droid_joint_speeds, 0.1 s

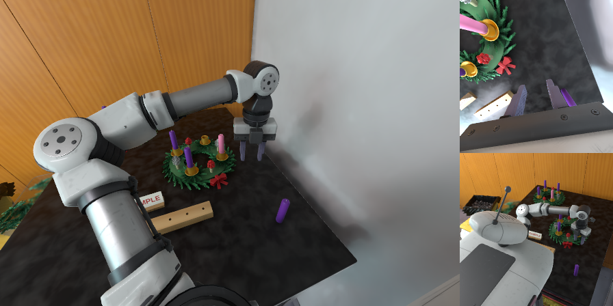R joints -31 115 69 110 60 99 -67, 591 -208 160, 1 0 -100, -31 -95 0, 41. Torso joints 665. Base. Head -18 38. Camera 251 -27 470, 75 -25 -62, -31 -95 0

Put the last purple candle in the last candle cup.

[0.15, 0.02, -0.24, 0.44, -0.18, -0.10, -0.22, 0.62, -0.005, 0.000, 0.000, 0.00, 0.00, 0.00]
